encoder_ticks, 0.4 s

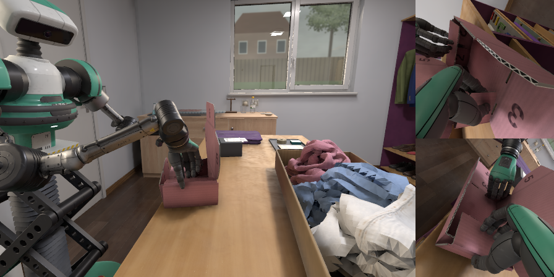R joints 50 16 -23 77 66 -93 -71, 558 -90 883, 12 6 -99, -11 99 5, 46, tips 14 14 125, 21 73 126, 4 76 125, -13 70 122, -28 72 109. L joints 30 36 -30 101 62 -56 -73, 551 123 823, 56 0 -83, -3 100 -2, 0, tips 10 -40 122, 18 -55 126, 4 -51 124, -12 -49 120, -27 -50 109. Torso joints 244. Base. Camera 709 -684 1131, -13 97 -21, 99 13 -1
2618,2231,1788,2920,2801,984,1239,46,14,14,125,21,73,126,4,76,125,-13,70,122,-28,72,109,2386,2453,1709,3192,2751,1410,1219,0,10,-40,122,18,-55,126,4,-51,124,-12,-49,120,-27,-50,109,244,0,0,2048

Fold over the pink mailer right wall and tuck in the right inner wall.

2619,2222,1783,2917,2798,990,1243,36,16,22,123,21,75,126,4,75,125,-13,75,122,-28,78,109,2389,2448,1703,3177,2758,1407,1209,0,16,-66,111,20,-34,117,4,-46,121,-12,-48,120,-27,-50,109,244,0,0,2048
